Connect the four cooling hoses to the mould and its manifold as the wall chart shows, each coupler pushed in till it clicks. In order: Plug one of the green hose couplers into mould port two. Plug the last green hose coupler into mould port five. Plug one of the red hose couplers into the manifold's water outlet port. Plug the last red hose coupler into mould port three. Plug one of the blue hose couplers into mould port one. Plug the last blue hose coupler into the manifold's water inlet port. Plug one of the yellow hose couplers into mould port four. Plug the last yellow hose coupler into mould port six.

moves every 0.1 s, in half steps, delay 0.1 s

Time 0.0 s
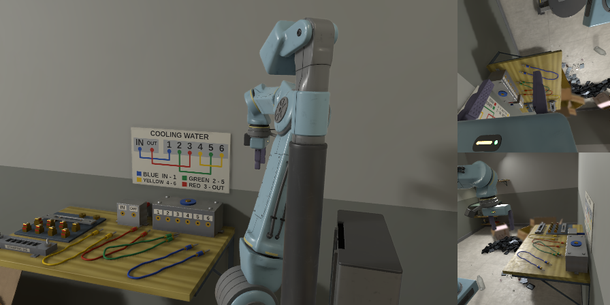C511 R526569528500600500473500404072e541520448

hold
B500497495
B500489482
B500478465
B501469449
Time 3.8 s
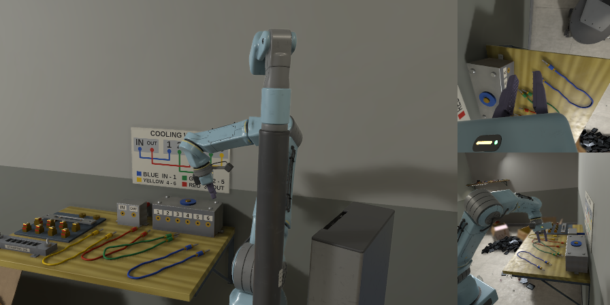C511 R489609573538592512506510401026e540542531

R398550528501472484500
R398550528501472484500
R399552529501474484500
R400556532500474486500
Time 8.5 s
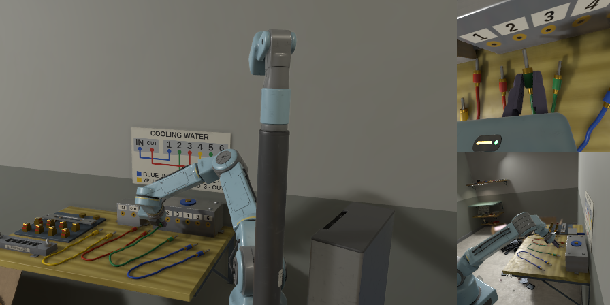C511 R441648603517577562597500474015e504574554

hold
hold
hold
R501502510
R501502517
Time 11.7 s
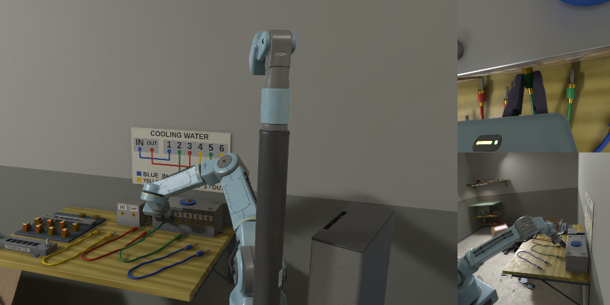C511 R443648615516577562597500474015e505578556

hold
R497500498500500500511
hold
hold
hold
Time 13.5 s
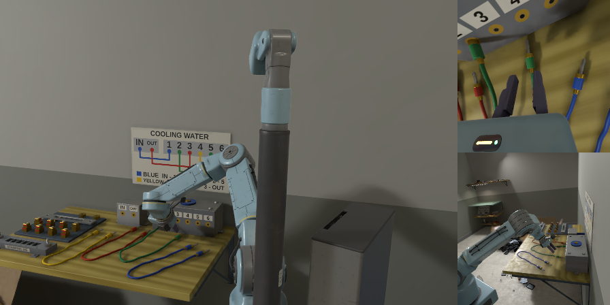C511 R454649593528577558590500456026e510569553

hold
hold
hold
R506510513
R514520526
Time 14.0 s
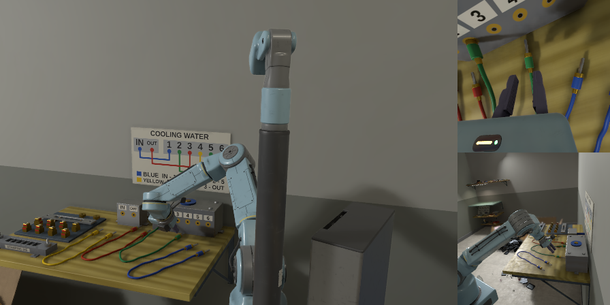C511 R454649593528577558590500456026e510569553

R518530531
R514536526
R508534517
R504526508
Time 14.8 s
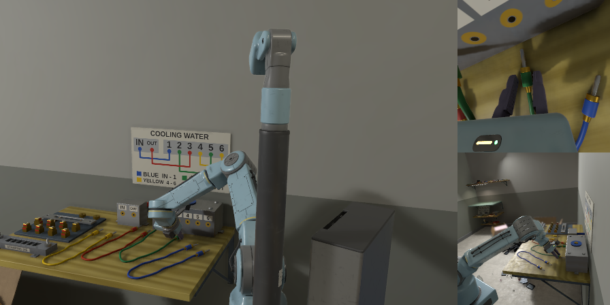C511 R458659599528577557590500456026e512576556

hold
hold
hold
hold
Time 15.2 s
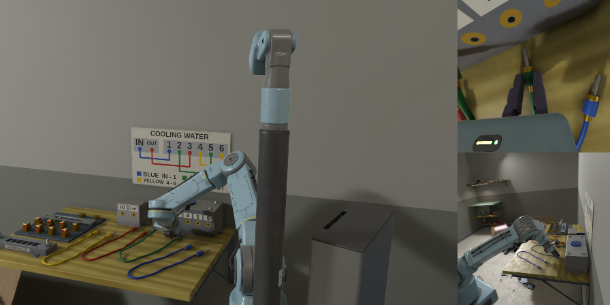C511 R458659599529577557589500455015e511576556

hold
hold
hold
R502500501
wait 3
R499488497
R499474494500498500500
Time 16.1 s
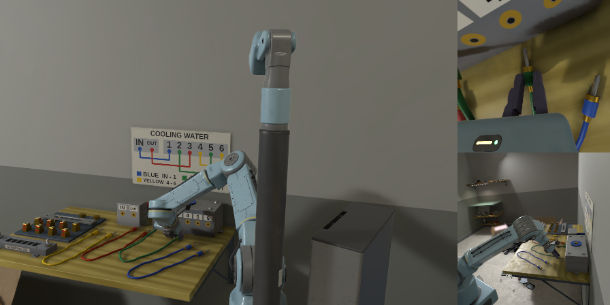C511 R458658599529577557589500455015e511576556

R502454489502492501500
R511446483500486500500
R533456479500482500500e554460483
R554476480500480500500e574470486
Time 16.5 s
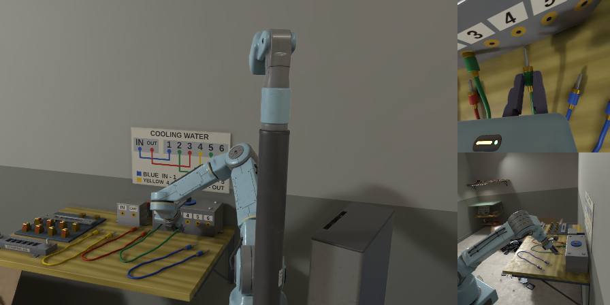C511 R460649596524577559593500462015e515569553

R559492494500482500500
R548500503500486500500
R529502507
R513502506
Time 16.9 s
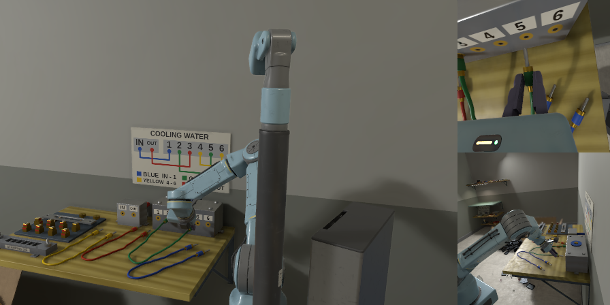C511 R471647595517577562596500473015e529564551

hold
hold
hold
R503500509500496500500
R507502519
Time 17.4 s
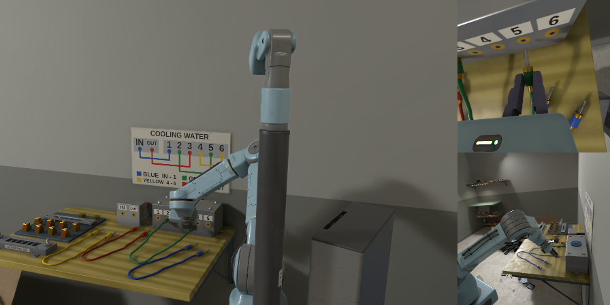C511 R472647596517577562596500473015e531564551

R508502520497498501500
R506500520
R507498522500498500500
R508500524
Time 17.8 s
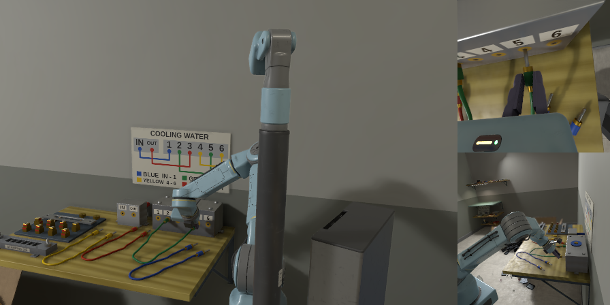C511 R473647600516578561597500475015e533565551

R510502525
R510502528
R512502529
R511504531
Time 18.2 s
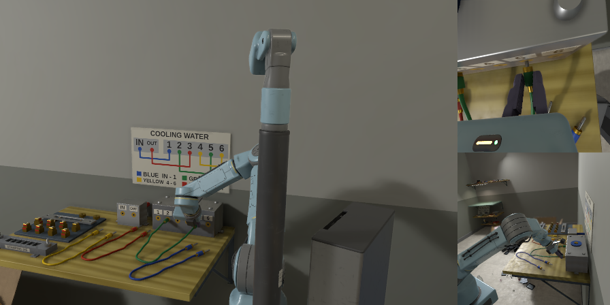C511 R474648604515578561597500477015e534567552

R509504523
R510504521
R509504523
R508504520
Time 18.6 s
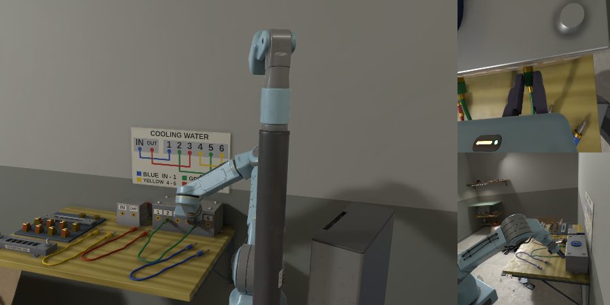C511 R475647606514578560597500477015e535567552

R505502511
R501500503
R500500500
hold
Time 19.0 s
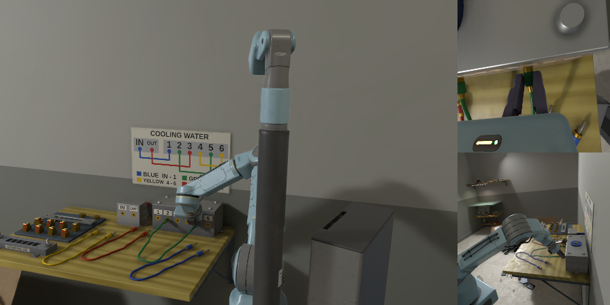C511 R475647606515578561597500477015e535567552

hold
R505502511497500501500
R508504517494500501500
R510506521
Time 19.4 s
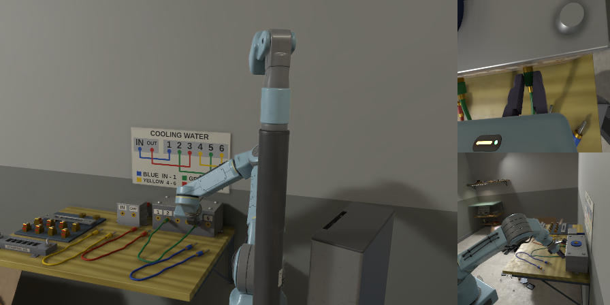C511 R475647606515578560597500477015e535567552

R510506521500502500500
R510506521
R508506520
R504506512
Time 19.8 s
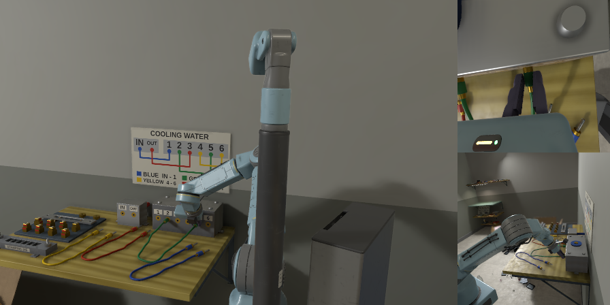C511 R475647606514580558597500477015e535567552

R501504506
R501504503
hold
hold
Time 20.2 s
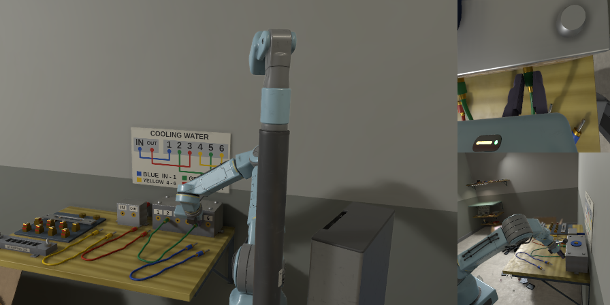C511 R475647606514580558597500476015e535567552

R502504504500500500511
hold
hold
hold
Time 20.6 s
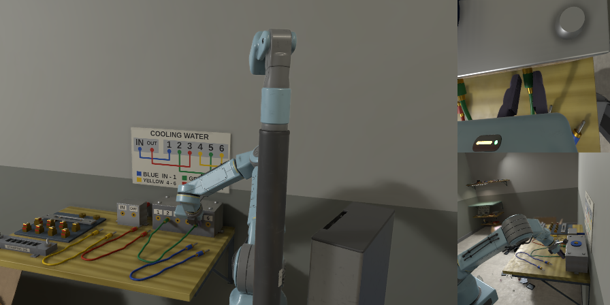C511 R475648606514580558597500476026e535567552

hold
hold
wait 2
R498498499
hold
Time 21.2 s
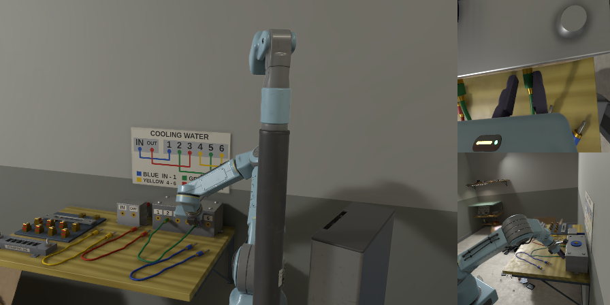C511 R475648606514580559597500476026e535567552

hold
R497500501
hold
R498498499
R497488493
R495474489
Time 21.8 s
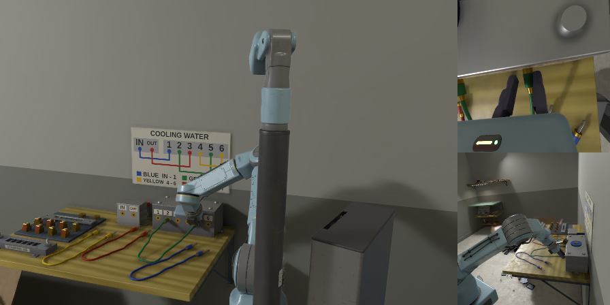C511 R475648606515580559597500476026e535567552

R486462486500502500500
R469460485500504500500e479482491
R438470493501506498500
R410486503501508498500
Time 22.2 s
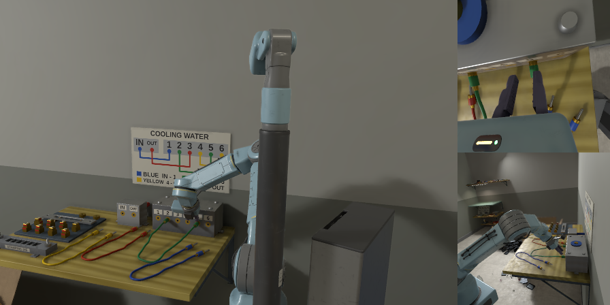C511 R471640603515580559597500475026e533563550

R389496508503510499500
R385500511503512499500
R385502511501514498500
R385504511501514498500
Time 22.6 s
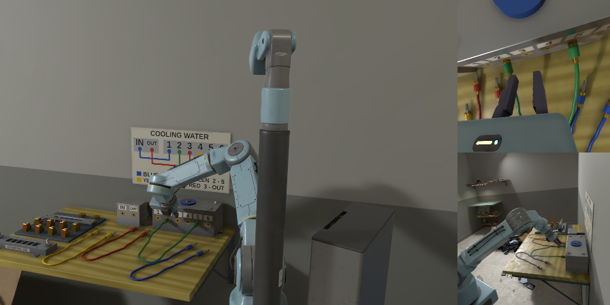C511 R449639605520578559595500467026e511567552

R387504512503512499500
R392508511503512499500
R402518510503510499500
R410530510502510501500
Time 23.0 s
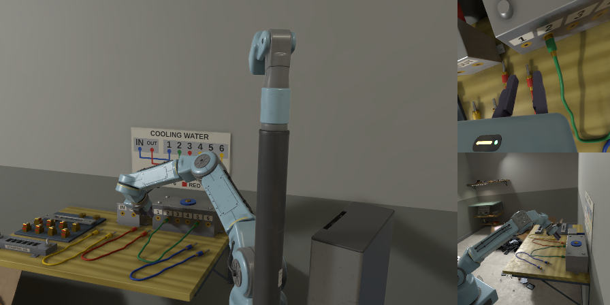C511 R425639607527578557591499458026e484577549

R427540509502508501500
R447544508501504498500
R468534505501502498500
R483520503
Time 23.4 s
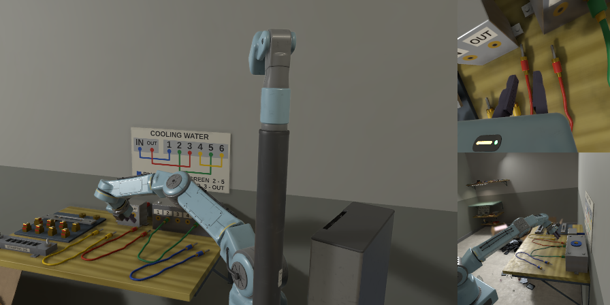C511 R408647609530577556588500453026e464593543

hold
R501500503
hold
hold
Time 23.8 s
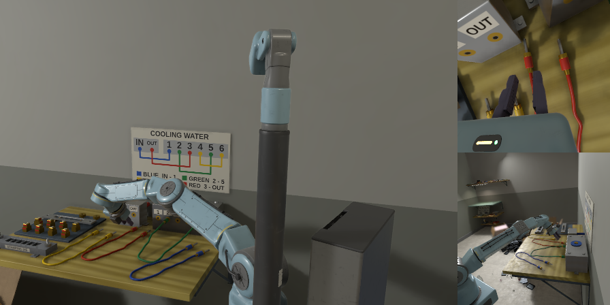C511 R406649609531577556588500453026e460597541

hold
hold
hold
R502500501
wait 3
R509508515
R516518530
R518532534
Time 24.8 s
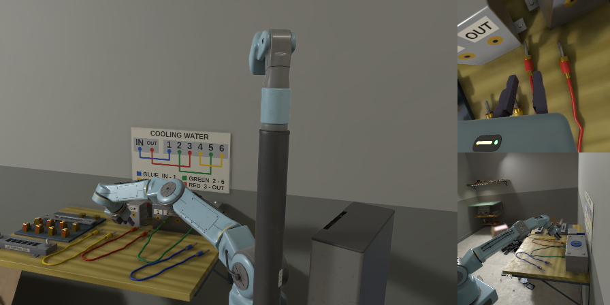C511 R407650612531577556588500453026e461597542

R515538529
R508532517
R504524508
R502512501
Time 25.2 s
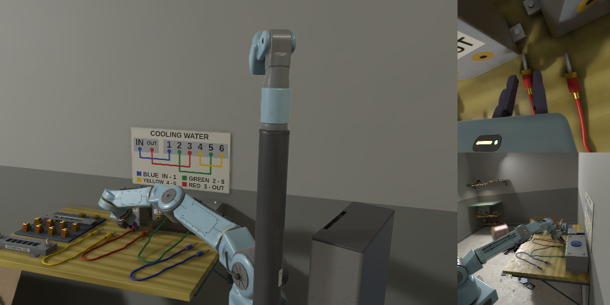C511 R410657617531577556588500453026e461604544

hold
hold
R500500500500498500474
hold
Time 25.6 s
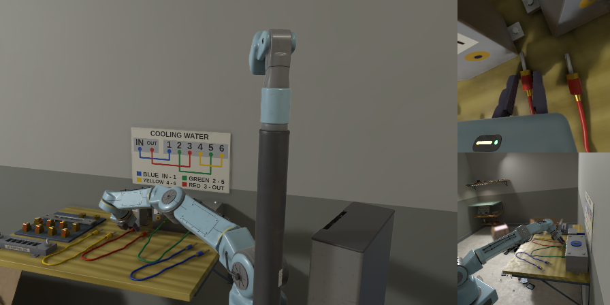C511 R410658617531577556588500453026e461605544

hold
hold
hold
hold
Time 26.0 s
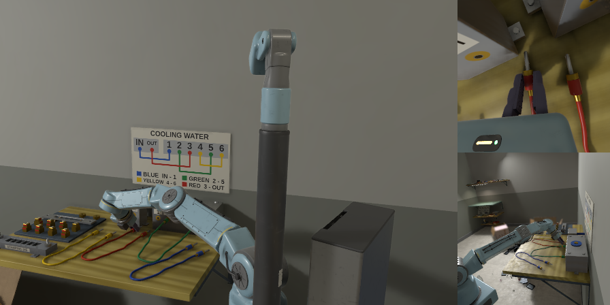C511 R410658617530577557589500453015e462604544

R497486493
R496474488501500503500
R492466487505492511500
R489464491508482520500e566446531
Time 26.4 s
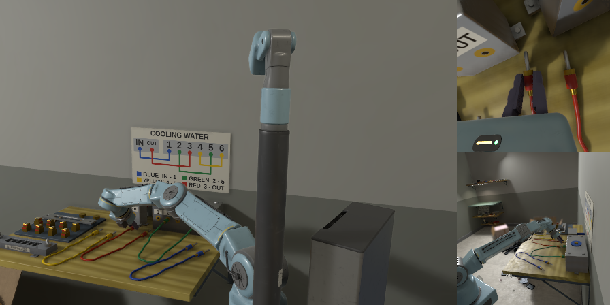C511 R409655615528577558589502454015e463601544

R486464493510478525500
R475472505510476528500
R465484513510478525500
R474494514506486516500
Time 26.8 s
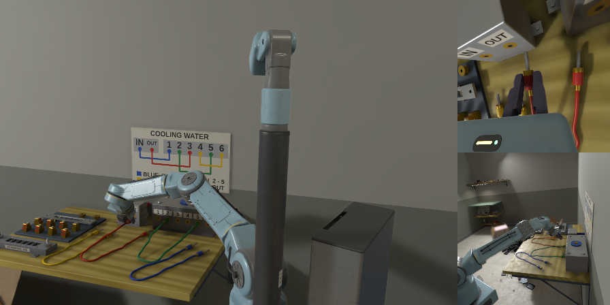C511 R405649615504575566593521470015e476592550

R487500508
hold
hold
hold
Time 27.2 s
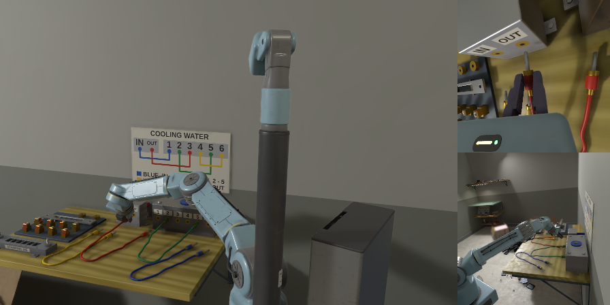C511 R402648616498574567593526475015e477593551

R498498506500498500500
R497498512500494500500
R497498515500494500500
R500500512500496500500
R501500513
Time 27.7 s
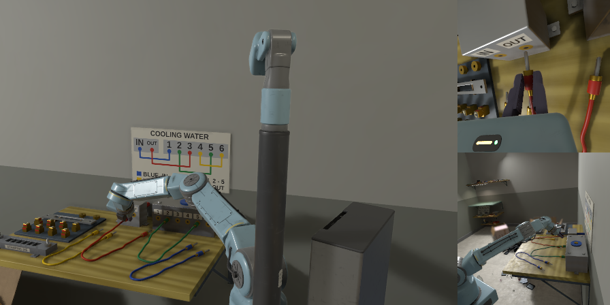C511 R402648619496574567594526478015e477594552

R503500517500498500500
R506500523
R509500534
R514500545
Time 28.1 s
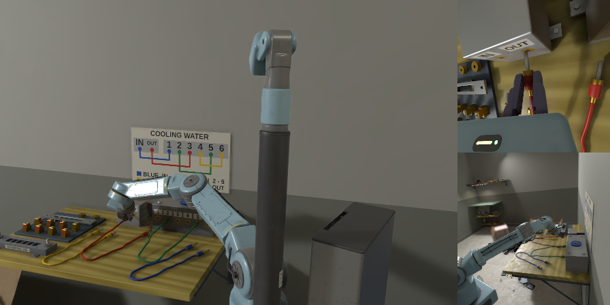C511 R402648619495575566594526478015e477595552

R517502554504500501500
R523502563
R523502563
R524498551
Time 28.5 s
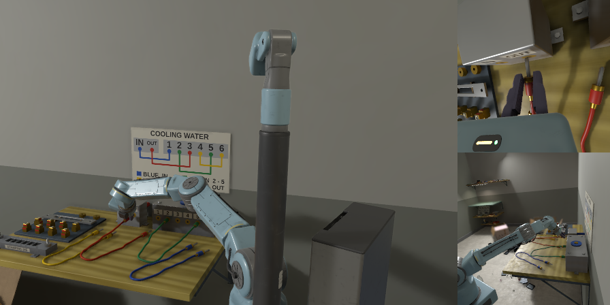C511 R402649623494576565595525479015e476597552

R511502527
R513502528
R513502528
hold
